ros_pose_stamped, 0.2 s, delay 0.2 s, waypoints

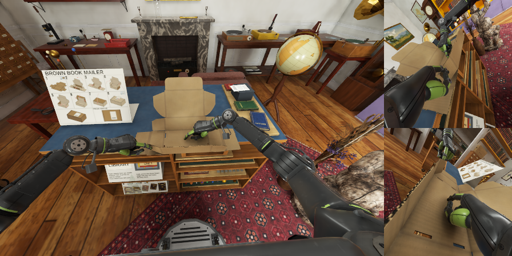R 536 -58 833, 3 26 -96, 15 95 27, 0, tips 33 78 95, 29 109 122, 5 40 64, -10 38 59, -22 37 55. L 436 225 876, 13 -23 -96, -45 85 -26, 0, tips 32 -78 95, 29 -108 122, 6 -40 64, -10 -38 59, -22 -37 55. Base. Head -4 47. Camera 100 -3 1393, 68 -5 -73, -7 -100 0
right_pose: {position: {x: 0.5356, y: -0.0584, z: 0.8332}, orientation: {x: 0.077, y: 0.988, z: 0.134, w: 0.006}}
right_gripper: {position: 0.0000}
right_thumb: {thumb_x: 0.0327, thumb_y: 0.0775, thumb_z: 0.0946}
right_index: {index_x: 0.0292, index_y: 0.1089, index_z: 0.1217}
right_middle: {middle_x: 0.0052, middle_y: 0.0404, middle_z: 0.0636}
right_ring: {ring_x: -0.0100, ring_y: 0.0377, ring_z: 0.0588}
right_little: {little_x: -0.0218, little_y: 0.0373, little_z: 0.0548}
left_pose: {position: {x: 0.4364, y: 0.2251, z: 0.8757}, orientation: {x: -0.240, y: 0.962, z: -0.128, w: 0.033}}
left_gripper: {position: 0.0000}
left_thumb: {thumb_x: 0.0322, thumb_y: -0.0783, thumb_z: 0.0945}
left_index: {index_x: 0.0294, index_y: -0.1081, index_z: 0.1219}
left_middle: {middle_x: 0.0055, middle_y: -0.0400, middle_z: 0.0641}
left_ring: {ring_x: -0.0096, ring_y: -0.0375, ring_z: 0.0590}
left_little: {little_x: -0.0220, little_y: -0.0373, little_z: 0.0548}
base: {forward: 0.0000, left: 0.0000, turn_left: 0.000}
head: {pan: -0.069, tilt: 0.819}

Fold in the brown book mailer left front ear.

right_pose: {position: {x: 0.5325, y: -0.0636, z: 0.8199}, orientation: {x: 0.073, y: 0.991, z: 0.110, w: 0.003}}
right_thumb: {thumb_x: 0.0327, thumb_y: 0.0770, thumb_z: 0.0952}
right_index: {index_x: 0.0272, index_y: 0.0855, index_z: 0.1268}
right_middle: {middle_x: 0.0052, middle_y: 0.0405, middle_z: 0.0636}
right_ring: {ring_x: -0.0100, ring_y: 0.0375, ring_z: 0.0596}
right_little: {little_x: -0.0222, little_y: 0.0371, little_z: 0.0551}
left_pose: {position: {x: 0.4726, y: 0.1713, z: 0.8872}, orientation: {x: -0.141, y: 0.981, z: -0.132, w: 0.018}}
left_thumb: {thumb_x: 0.0331, thumb_y: -0.0784, thumb_z: 0.0943}
left_index: {index_x: 0.0282, index_y: -0.1105, index_z: 0.1211}
left_middle: {middle_x: 0.0055, middle_y: -0.0398, middle_z: 0.0639}
left_ring: {ring_x: -0.0096, ring_y: -0.0373, ring_z: 0.0588}
left_little: {little_x: -0.0215, little_y: -0.0376, little_z: 0.0541}
base: {forward: -0.0001, left: -0.0001, turn_left: 0.000}
head: {pan: -0.059, tilt: 0.816}
